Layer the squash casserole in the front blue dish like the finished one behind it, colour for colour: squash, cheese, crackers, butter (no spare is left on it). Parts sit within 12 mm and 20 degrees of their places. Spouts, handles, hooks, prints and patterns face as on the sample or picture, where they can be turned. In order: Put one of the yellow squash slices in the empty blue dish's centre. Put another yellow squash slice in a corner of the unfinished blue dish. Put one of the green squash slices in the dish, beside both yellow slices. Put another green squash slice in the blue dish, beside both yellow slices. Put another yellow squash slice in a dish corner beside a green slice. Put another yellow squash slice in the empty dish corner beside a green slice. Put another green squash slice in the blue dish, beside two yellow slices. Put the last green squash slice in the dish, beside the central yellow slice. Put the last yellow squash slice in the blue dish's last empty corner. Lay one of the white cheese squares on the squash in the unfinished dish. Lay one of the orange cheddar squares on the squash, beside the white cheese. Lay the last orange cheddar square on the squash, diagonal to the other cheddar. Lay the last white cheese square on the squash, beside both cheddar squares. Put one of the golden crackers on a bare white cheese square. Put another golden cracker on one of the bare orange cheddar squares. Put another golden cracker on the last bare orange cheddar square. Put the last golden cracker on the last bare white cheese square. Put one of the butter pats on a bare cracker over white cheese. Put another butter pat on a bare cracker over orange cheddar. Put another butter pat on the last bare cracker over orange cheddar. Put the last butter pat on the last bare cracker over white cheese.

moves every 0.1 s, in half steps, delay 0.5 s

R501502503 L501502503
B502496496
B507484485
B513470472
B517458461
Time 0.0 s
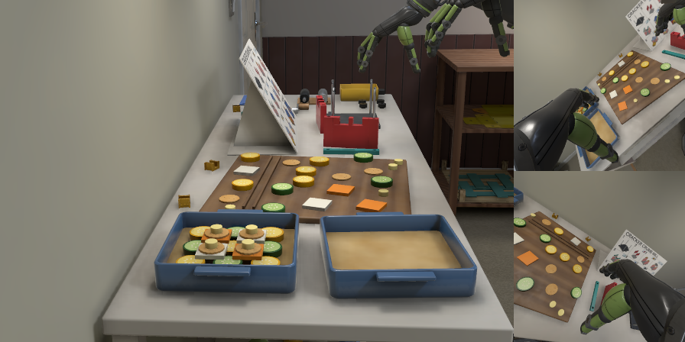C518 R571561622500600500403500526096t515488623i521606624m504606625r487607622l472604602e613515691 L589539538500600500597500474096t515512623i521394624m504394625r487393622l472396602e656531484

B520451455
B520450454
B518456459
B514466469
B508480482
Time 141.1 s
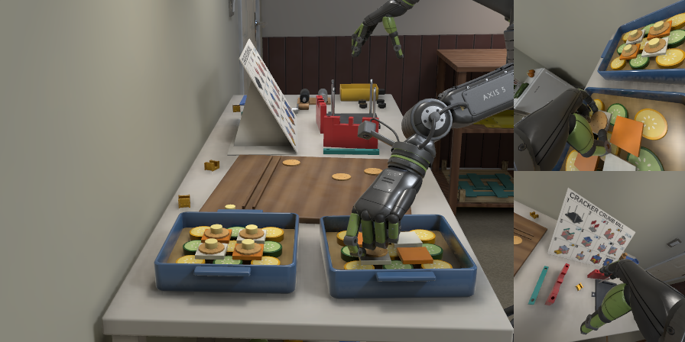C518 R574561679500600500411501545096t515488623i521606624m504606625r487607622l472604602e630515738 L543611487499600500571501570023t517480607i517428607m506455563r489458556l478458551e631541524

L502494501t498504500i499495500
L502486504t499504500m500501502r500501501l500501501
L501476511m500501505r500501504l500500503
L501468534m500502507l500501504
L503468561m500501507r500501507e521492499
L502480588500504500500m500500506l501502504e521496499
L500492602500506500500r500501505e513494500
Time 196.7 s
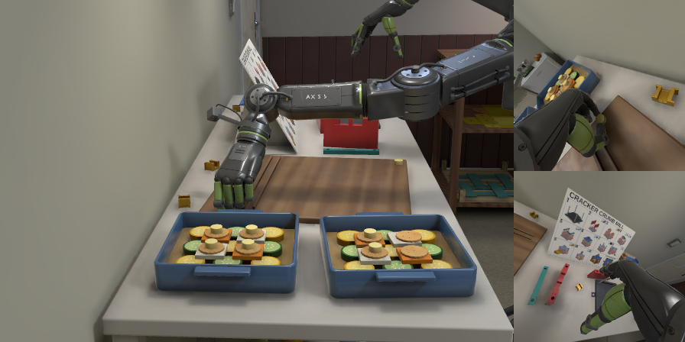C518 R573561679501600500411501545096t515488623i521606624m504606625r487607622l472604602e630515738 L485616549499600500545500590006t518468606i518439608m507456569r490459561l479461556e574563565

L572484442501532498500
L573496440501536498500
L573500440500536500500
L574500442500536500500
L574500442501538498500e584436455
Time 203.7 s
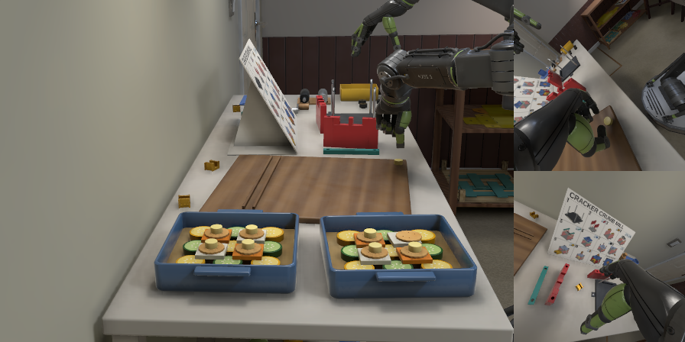C518 R574561679500600500411501545096t515488623i521606624m504606625r487607622l472604602e630515738 L578606618500600500482500402013t518473606i518433608m507457574r490460566l478461559e606547532

hold
L502502501
L500502503
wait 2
L502502501
hold
L502504501
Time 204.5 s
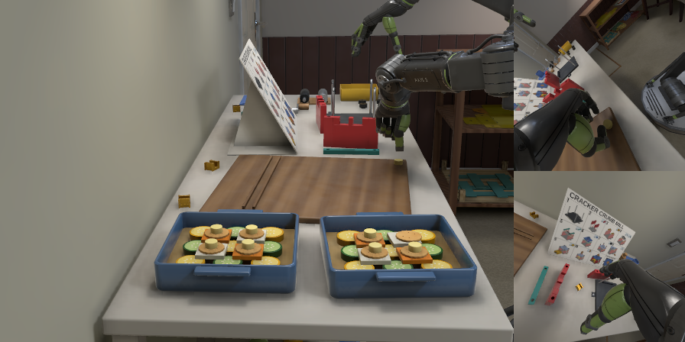C518 R574561679500600500411501545096t515488623i521606624m504606625r487607622l472604602e630515738 L578608619500600500482500402013t518473606i518433608m507457574r490460566l478461559e606547532

L502512501
L501524498
L501534498
L502538501t500495500i500505500
L502530501
L502518501i500505500
L502508501i500504500
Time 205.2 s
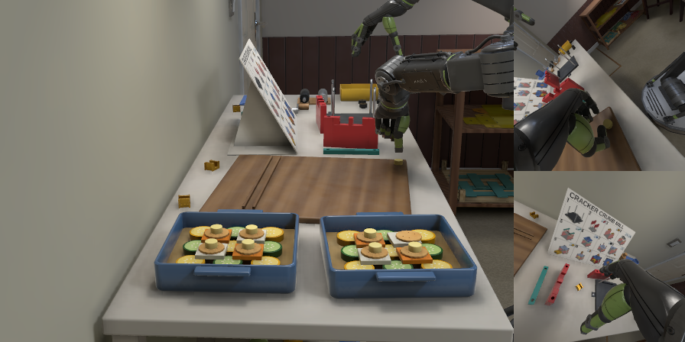C518 R574561679500600500411501545096t515488623i521606624m504606625r487607622l472604602e630515738 L577610619500600500482500402013t518473606i518433608m507457574r490460566l478461559e605547532

L502504501t500502500i500501500
Lt500500499i500502499m500500498r500500497l501500498
Lm500500497
Lt500497499i500503499m500500497r500500497l501500497
Lm500500497r500500497
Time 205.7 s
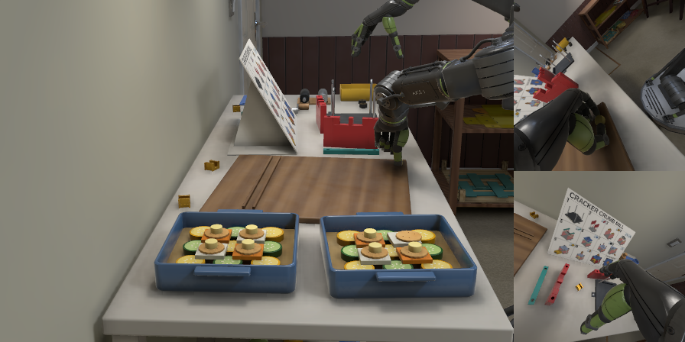C518 R574561679500600500411501545096t515488623i521606624m504606625r487607622l472604602e630515738 L577617619500600500482500402007t518469606i518437608m507457574r490460566l478461559e604548533

L502500501m500500497l500500498
L502488501m500500497r500499497l500499498
L501472498
L500454490500498500500i500504498m500499498l500499499
L499444479500494500500
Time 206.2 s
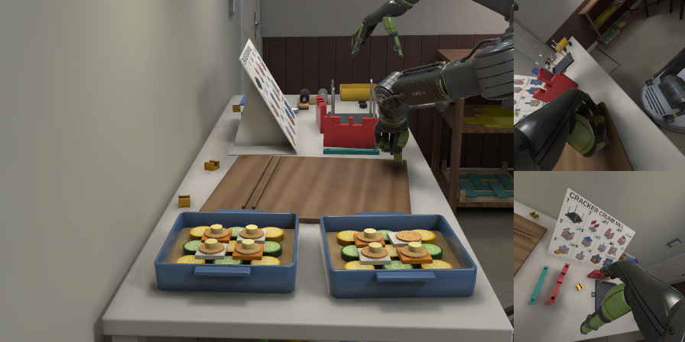C518 R574561679500600500411501545096t515488623i521606624m504606625r487607622l472604602e630515738 L577617619500600500482500402006t518469606i518438607m507457571r490460563l479461557e603548533

L495452461500488500500
L492468443500482500500e564492474
L491484431500476500500
L490496429500472500500
L490500429500466500500
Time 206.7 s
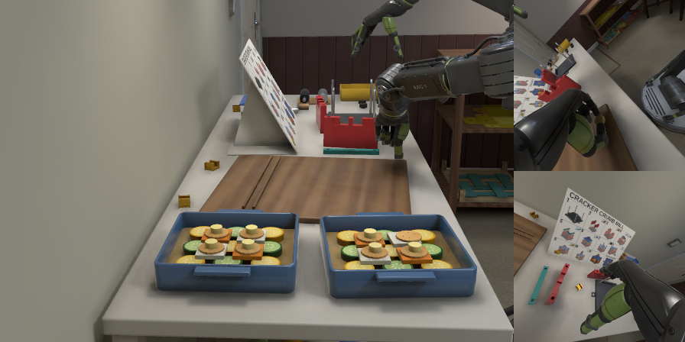C518 R574561679501600500411501545096t515488623i521606624m504606625r487607622l472604602e630515738 L577609617500600500483500401006t518468606i518438608m507456567r490459560l478459554e608546531

L489502430500464500500
L488502429498462499500
L488502429497462500500e562494496
L489500427499462502500
L490500429500462500500
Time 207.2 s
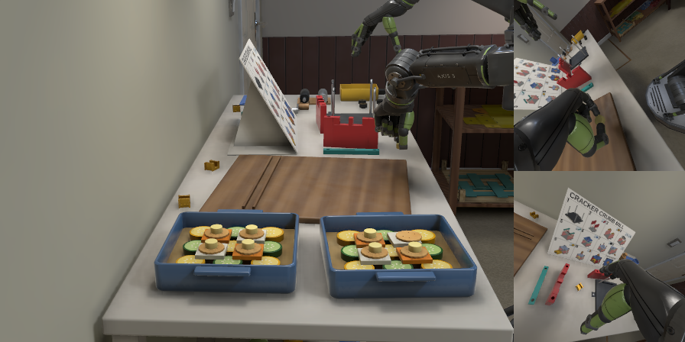C518 R574561679500600500411501545096t515488623i521606624m504606625r487607622l472604602e630516738 L574603600500600501505501400006t518468606i518439608m507456566r490459560l478459554e628543525

L489502430498462499500
L489502430500462500500
L490502429500462500500
L489500430499462502500
L489500430497462500500
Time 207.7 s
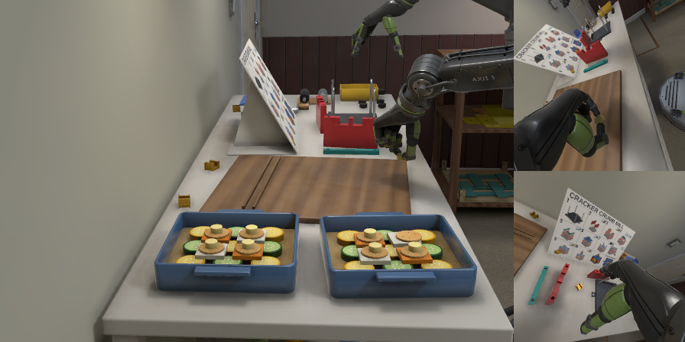C518 R574561679500600500411501545096t515488623i521606624m504606625r487607622l472604602e630516738 L571603582499600500537500407006t518468606i518439607m507456566r490459560l478459554e642541524

L488502429498464499500
L489502427500462500500
L489502430500462500500
L490500429499462502500
L489500430499462502500
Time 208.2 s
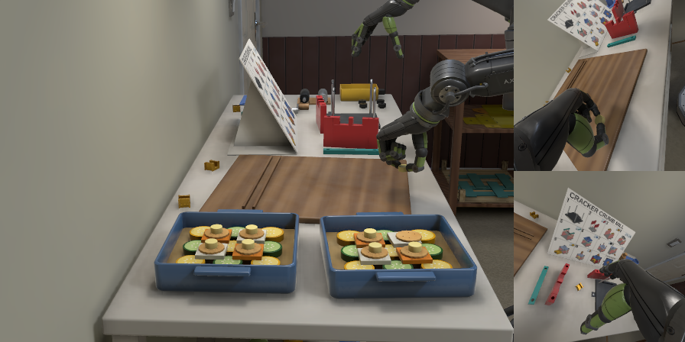C518 R574561679500600500411501545096t515488623i521606624m504606625r487607622l472604602e630516738 L568603562500600500568501427006t518468606i518439607m507456566r490459560l478459554e653538525

L489500430500462500500
L488502429498464499500
L489502427497466500500
L489500430499468502500
L489500430500474500500
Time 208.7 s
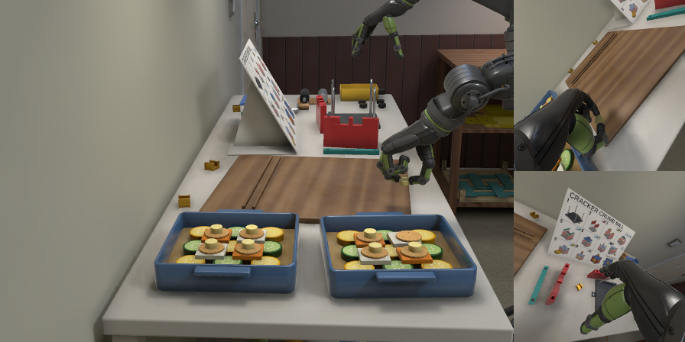C518 R574561679500600500411501545096t515488623i521606624m504606625r487607622l472604602e630516738 L565603540500600500591501459006t518468606i518439607m507456566r490459560l478459554e658534526

L489502430500480500500
L489506430499486502500
L491510431497492500500
L492520445
L495530465
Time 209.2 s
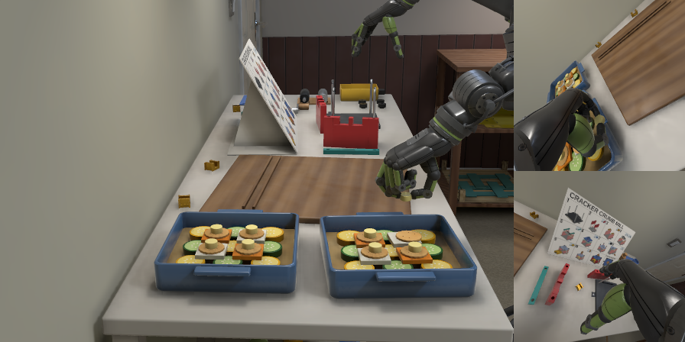C518 R574561679500600500411500545096t515488623i521606624m504606625r487607622l472604602e630516738 L562603520500600500600500490006t518468606i518439607m507456566r490459560l478459554e655532526

L498530483
L501522496
L502512501
L500504503
Li500503500r500499499
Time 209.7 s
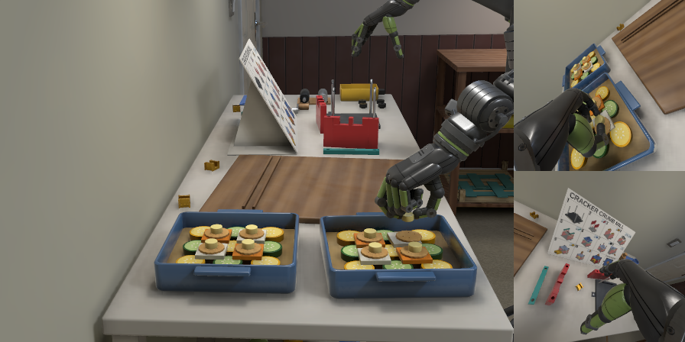C518 R574561679500600500411500545096t515488623i521606624m504606625r487607622l472604602e630516738 L559605503500600500600500499006t518468606i518439607m507456566r490459560l478459554e651537525

hold
Li500502500
Lt500499500i500501500r500501500
L502500501t500501500i500499499
L502498501t500504501i500497499
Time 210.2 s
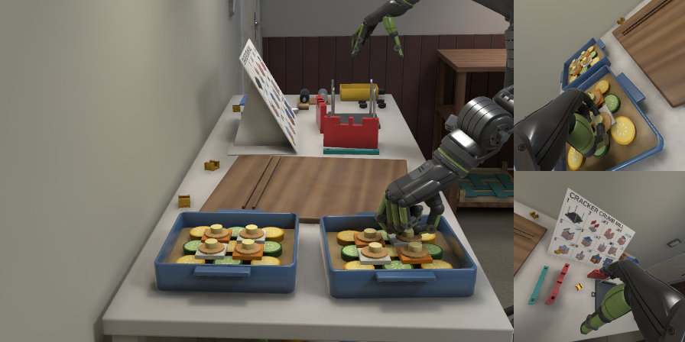C518 R574561679500600500411500545096t515488623i521606624m504606625r487607622l472604602e630516738 L559610501500600500600500499006t518469606i518439607m507456566r490459560l478459554e650540524

L502494501t500505501i500496500
L500486503t500503500i500497500
L500474503m500500503r500500502l500500502
L502450501i500499500m500501505r500500504l501502503
L502428501t499505499i499494500m500500506
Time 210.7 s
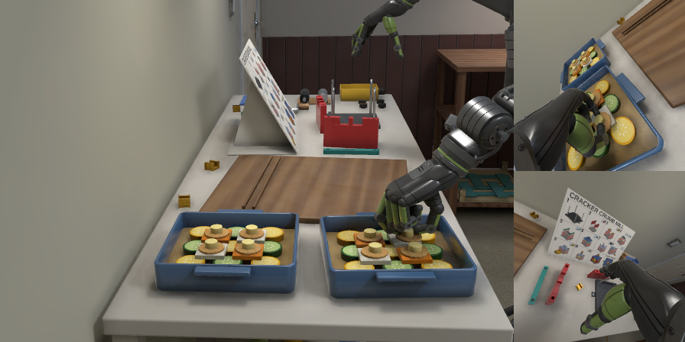C518 R574561679500600500411501545096t515488623i521606624m504606625r487607622l472604602e630516738 L559610501500600500600500499008t518469607i518438607m507456566r490459559l478459554e650540524

L502414504t497514505i497483508r500500503l501501503
L503410505t497517512i498483513m500500503l500500502
L507422511t498514512r500500502
L513444516i500494505r500500502l500500501
L514470518t499502502l500500501
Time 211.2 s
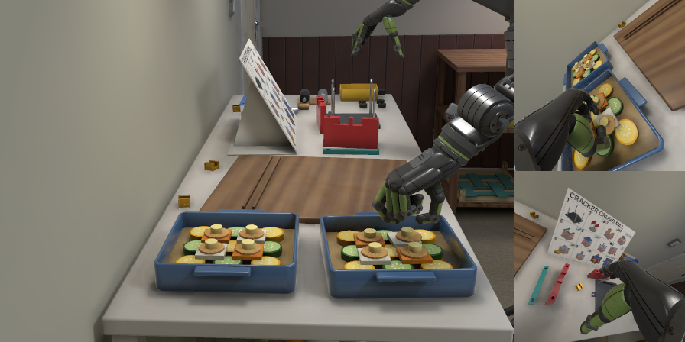C518 R574561679500600500411501545096t515488623i521606624m504606625r487607622l472604602e630516738 L559603501500600500600500499013t518473607i518434607m507456569r490459561l478460556e651538525

L514492518t500501501
L508502512
hold
Lr500501500
hold
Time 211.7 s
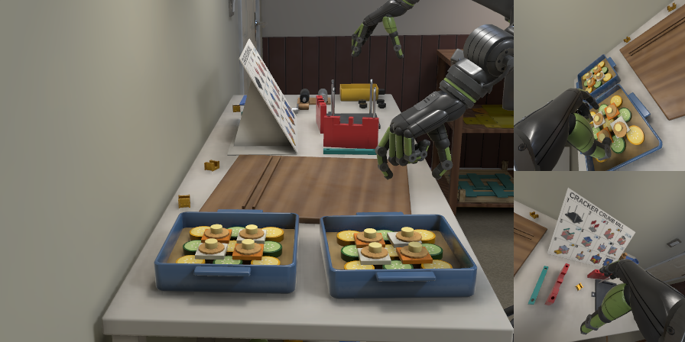C518 R574561679500600500411501545096t515488623i521606624m504606625r487607622l472604602e630516738 L561581503500600499600500499042t515493620i515414621m507457574r490459565l479461559e655529527

hold
hold
hold
hold
hold
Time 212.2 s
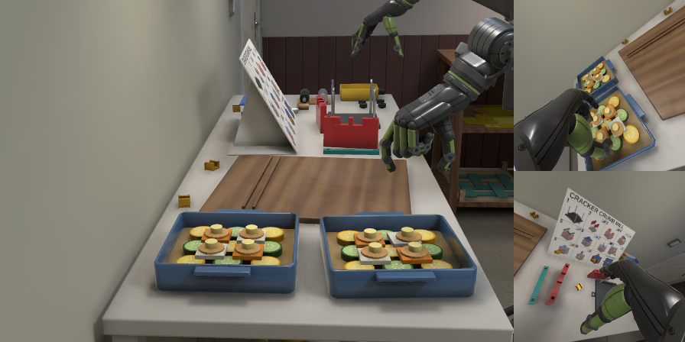C518 R574561679500600500411501545096t515488623i521606624m504606625r487607622l472604602e630516738 L562581505500600500600500499043t515493620i515413621m507457574r490459566l479461559e657529527

hold
hold
hold
hold
hold
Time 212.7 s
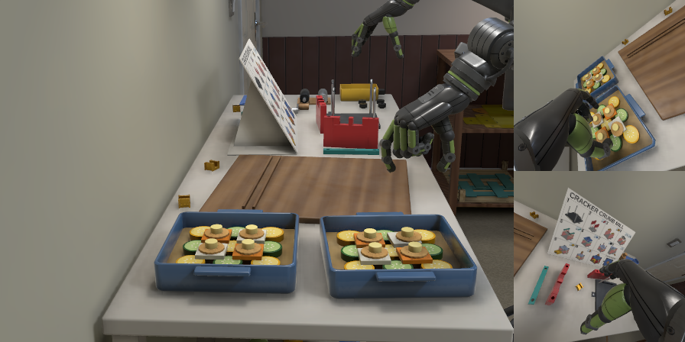C518 R574561679500600500411500545096t515488623i521606624m504606625r487607622l472604602e630516738 L562581505500600500600500499043t515493620i515413621m507457574r490460566l479461559e657529527

done
